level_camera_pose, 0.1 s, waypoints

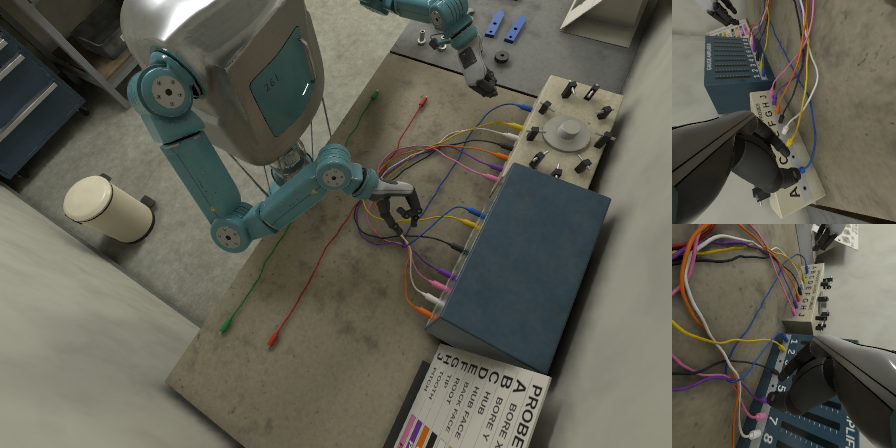R 62 707 279, 27 73 -63, 88 7 47, 10, tips 15 29 125, 15 65 125, 7 43 74. L 317 726 663, 74 67 -2, 8 -6 99, 10, tips 15 -29 124, 15 -65 125, 6 -43 74. Base. Camera 821, -12 92 38, 99 13 0
R516677320527573437588507547010t500500500i500500500m500500500 L579682416574567498508494599010t500500500i500500500m500500500 B500500500

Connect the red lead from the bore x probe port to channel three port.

R504678312518572434594506533011i500501500 L572682417573567508493496600011
